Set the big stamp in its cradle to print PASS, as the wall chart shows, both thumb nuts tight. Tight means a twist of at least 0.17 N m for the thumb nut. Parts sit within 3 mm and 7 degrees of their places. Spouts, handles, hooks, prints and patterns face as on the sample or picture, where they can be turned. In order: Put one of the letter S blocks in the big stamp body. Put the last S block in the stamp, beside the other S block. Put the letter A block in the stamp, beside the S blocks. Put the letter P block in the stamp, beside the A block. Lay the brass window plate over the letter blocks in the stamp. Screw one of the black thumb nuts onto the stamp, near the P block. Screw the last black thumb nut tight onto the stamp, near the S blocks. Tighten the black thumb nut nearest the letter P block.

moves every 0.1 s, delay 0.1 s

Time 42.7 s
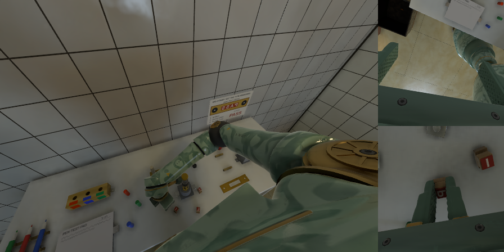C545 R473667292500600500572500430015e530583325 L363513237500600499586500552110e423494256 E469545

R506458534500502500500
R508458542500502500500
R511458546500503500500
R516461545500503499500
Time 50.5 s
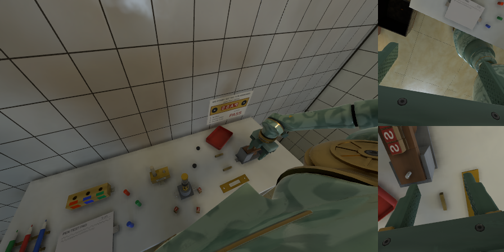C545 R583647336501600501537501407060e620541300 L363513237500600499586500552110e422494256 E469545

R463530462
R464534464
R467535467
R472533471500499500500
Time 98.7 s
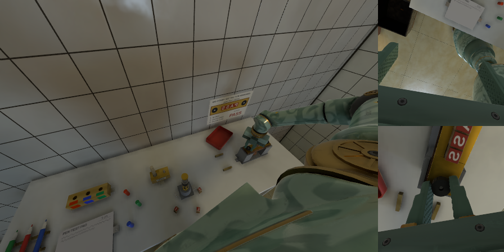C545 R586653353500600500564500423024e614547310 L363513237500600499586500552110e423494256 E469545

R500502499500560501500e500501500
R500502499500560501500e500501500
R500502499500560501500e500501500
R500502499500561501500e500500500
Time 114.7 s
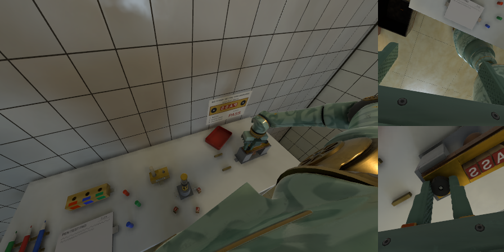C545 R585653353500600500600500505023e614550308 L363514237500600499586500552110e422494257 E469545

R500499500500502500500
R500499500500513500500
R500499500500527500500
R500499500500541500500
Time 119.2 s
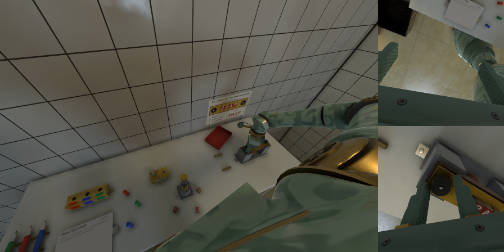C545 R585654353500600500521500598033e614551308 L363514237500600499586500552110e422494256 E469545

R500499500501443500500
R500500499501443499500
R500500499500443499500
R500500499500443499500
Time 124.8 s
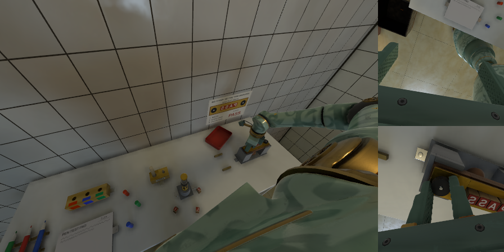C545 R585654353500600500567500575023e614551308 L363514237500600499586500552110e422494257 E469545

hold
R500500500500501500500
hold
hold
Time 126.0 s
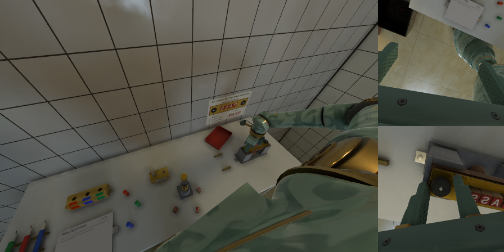C545 R585654354500600500556500583033e614551308 L363514237500600499586500552110e422494256 E469545

R500500499500449500500
R500500499500444500500
R500499500500443500500
R500499500501443500500
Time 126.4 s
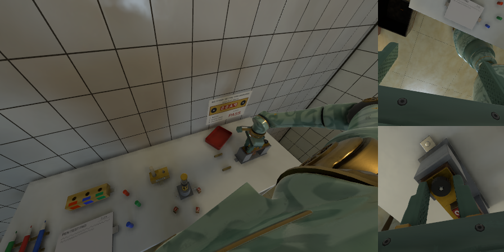C545 R584654353500600500480500598033e614551308 L363514237500600499586500552110e422494256 E469545

R500500500501443499500
R500500499500443499500
R500500499500443500500
R500500500500443500500
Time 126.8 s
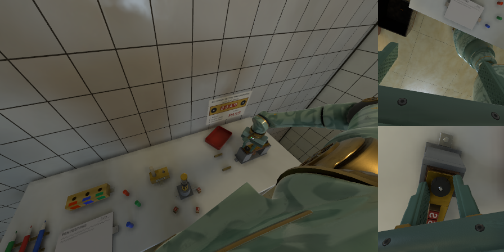C545 R584654353500600500413500550033e614551308 L363514237500600499586500552110e422494256 E469545

R500499500501443499500
R500499500501443500500
R500499500500443500500
R501500500500443499500
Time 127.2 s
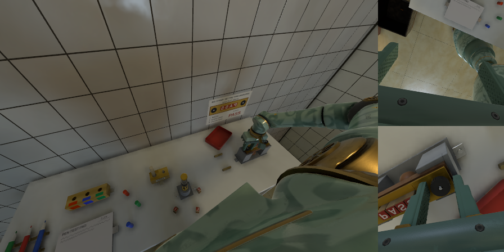C545 R584654353500600500405500468033e614551308 L363514237500600499586500552110e422494257 E469545

R500500499500443499500
R500500499500443500500
R500500500500443500500
R501499500500443500500
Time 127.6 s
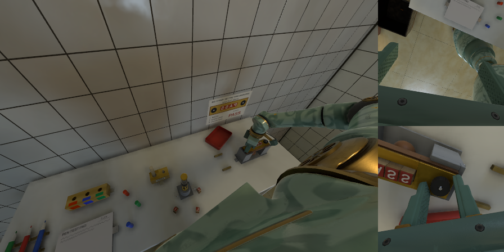C545 R585654353500600500462500408033e614551308 L363514237500600499586500552110e422494257 E469545

R500499500500443500500
R500500500501443500500
R500500500500443499500
R500500500500444499500
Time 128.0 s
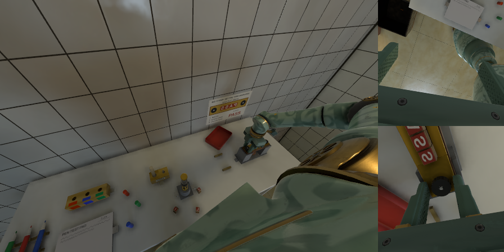C545 R585654353500600500544500410033e614551308 L363514237500600499586500552110e422494256 E469545

R500500500500443500500
R500499499500443500500
R500499500500445499500
R500500500500454500500
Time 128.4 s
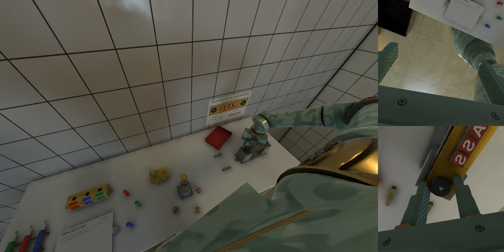C545 R585654353500600500596500472033e614551308 L363514237500600499586500552110e422494257 E469545

R500500500500466500467
R500499500500481500500
hold
hold
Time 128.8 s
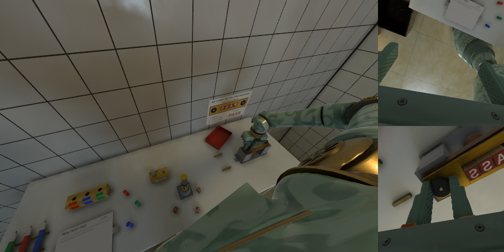C545 R585654353500600500600500505023e614551308 L363514237500600499586500552110e422494256 E469545

R500499499500502500500
R500499499500513500500
R500499499500527500500
R500499500500541500500
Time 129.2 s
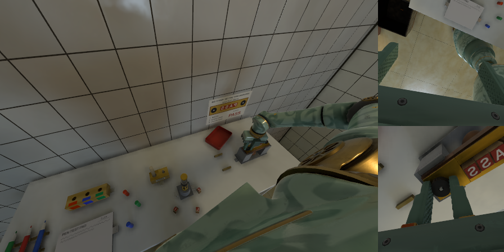C545 R585654353500600500599500485023e614551308 L363514237500600499586500552110e422494256 E469545

R500499500500551500500
R500499500500555500500
R500499499500556501500
R500499499500556501500
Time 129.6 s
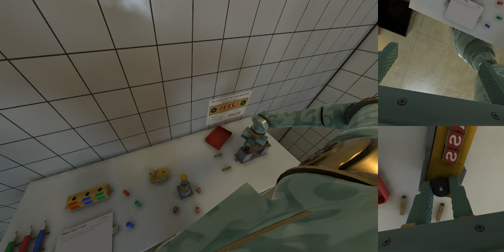C545 R585654353500600500559500419023e614551308 L363514237500600499586500552110e422494256 E469545

R500499499500557501500
R500500499500556501500
R499500500500556501500
R499499500500557501500
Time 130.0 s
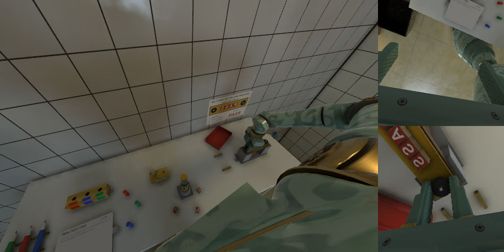C545 R585654353501600500480501402023e614551308 L363514237500600499586500552110e422494257 E469545

R499499499500557501500
R500499499500556501500
R500499500500556501500
R500499500500557501500
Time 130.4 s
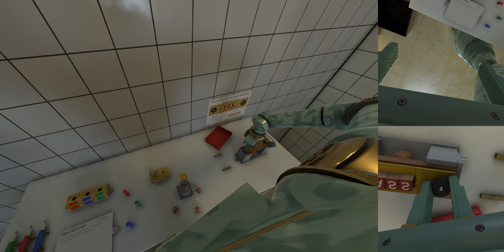C545 R585654353501600500414501450023e614551308 L363514237500600499586500552110e422494256 E469545

R500500500500557501500
R500500500500556501500
R500500500500556501500
R500500500500557501500
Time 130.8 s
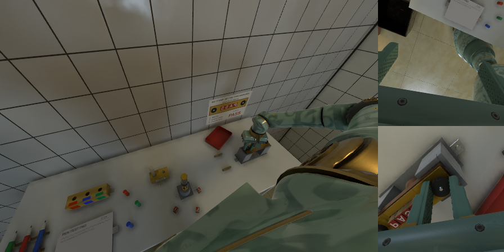C545 R585654353501600500405501531023e614552308 L363514237500600499586500552110e422494257 E469545

R500500500500557501500
R500500500500557501500
R500500500500557500500
R500500500500556500500
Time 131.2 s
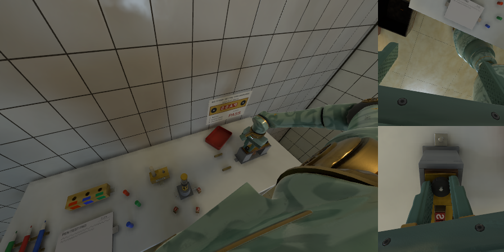C545 R584654353500600500461500592023e614552308 L363514237500600499586500552110e422494257 E469545

R500500500500554500500
R500499500500546500500
R500499500500535500500
R500499499501520500500
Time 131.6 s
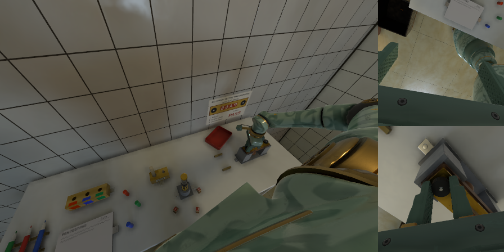C545 R584654353500600500526500597023e614552307 L363514237500600499586500552110e422494256 E469545

hold
R500499499500502500500
hold
hold
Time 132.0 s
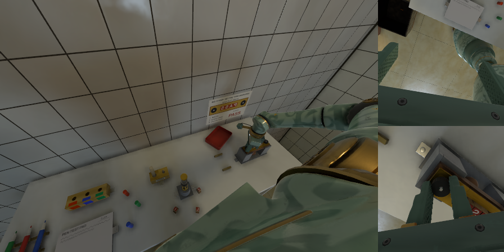C545 R584654353500600500532500595023e614552307 L363514237500600499586500552110e422494256 E469545

R500499500500501500510
hold
R500500500500498500500
R500500500500485499500
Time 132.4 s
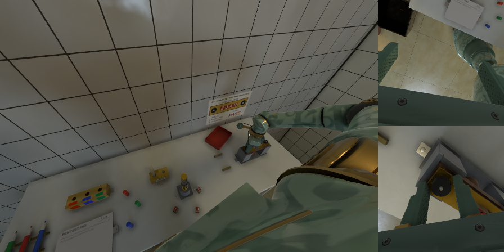C545 R584654354500600500531500595033e614552308 L363514237500600499586500552110e422494257 E469545

R500500499500470499500
R500500499500456500500
R500499500501446500500
R501499500501441500500
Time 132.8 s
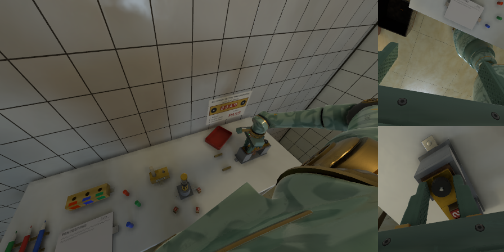C545 R584654353500600500472500596033e614552308 L363514237500600499586500552110e422494256 E469545

R500500499500440499500
R500500500500440499500
R500499500500440500500
R501499500500440500500
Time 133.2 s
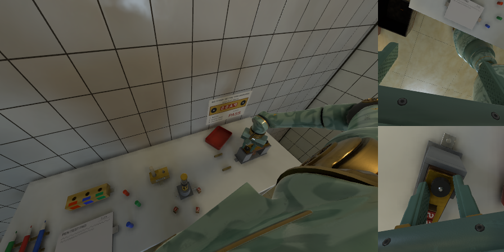C545 R584654353500600500407500538033e614552308 L363514237500600499586500552110e422494256 E469545

R500500499500442500500
R500500499501450500500
R500499500501462500467
R500499500500478500500
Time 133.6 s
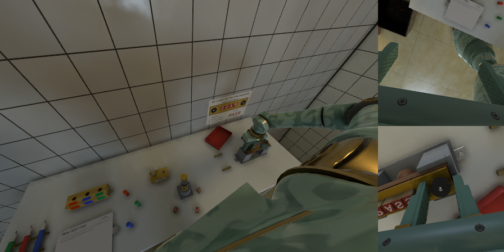C545 R585654353500600500406500466024e614551308 L363514237500600499586500552110e422494256 E469545

hold
hold
R500500500500501500500
R500500500500509500500
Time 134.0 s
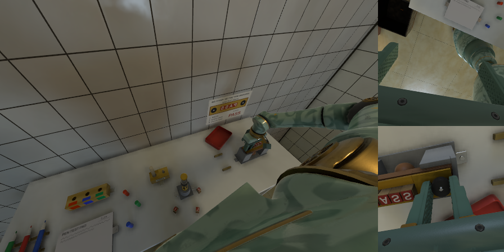C545 R584654353500600500408500461024e614551308 L363514237500600499586500552110e422494257 E469545

R500500500500519500500
R500500500500530500500
R500500500500537500500
R500500500500540500500
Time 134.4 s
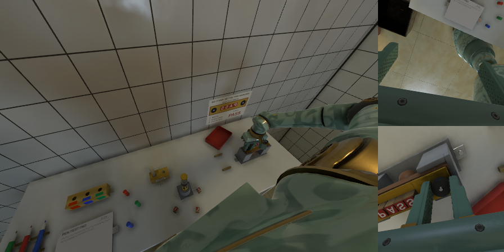C545 R585654353500600501400500498024e614551308 L363514237500600499586500552110e422494257 E469545

R500500500499541501500
R500500500499542501500
R500500500500541501500
R500500500500535501500
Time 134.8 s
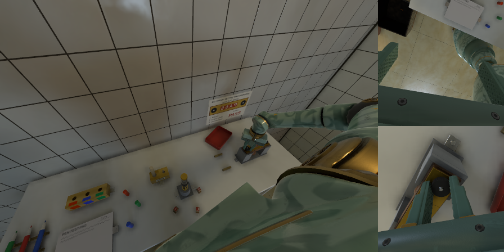C545 R584654353501600500415501553024e614552308 L363514237500600499586500552110e422494257 E469545

R500500500500527501500
R500500500500516501500
hold
hold
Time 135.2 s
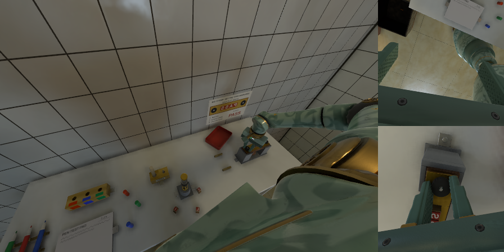C545 R584654353500600500429500571024e614552308 L363514237500600499586500552110e422494256 E469545

R500500500500503500512
hold
hold
hold
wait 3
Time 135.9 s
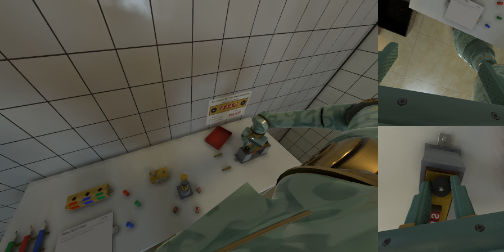C545 R584654353501600500430500572036e614552308 L363514237500600499586500552110e422494256 E469545

hold
R500498500
R500490499
R503483500500498500500
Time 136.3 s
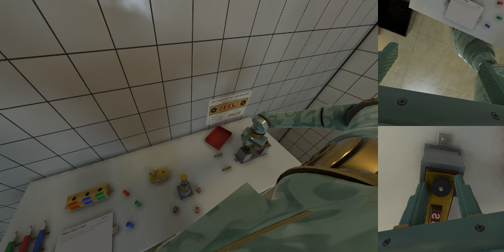C545 R584653353500600500431500573036e615550308 L363514237500600499586500552110e422494256 E469545

R515482505500489500500
R529485511500479500500
R543491517500469500500
R552497520500462500500
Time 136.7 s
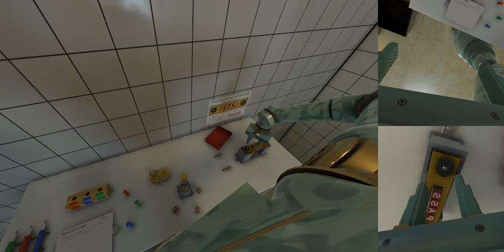C545 R593647357501600500417500556036e615543308 L363514237500600499586500552110e422494257 E469545

R553500519500462500500
R547501517501465500500
R531508512501476500500
R516516506500487499500
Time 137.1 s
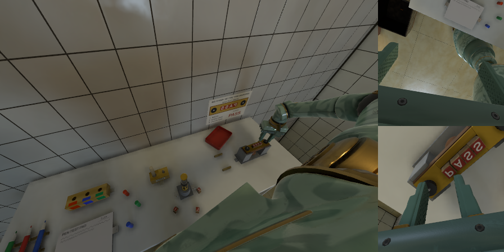C545 R614647365500600500400500508036e615548308 L363514237500600499586500552110e422494256 E469545

R506518502500495499500
R501514500
R500507499
R500502499500500500464
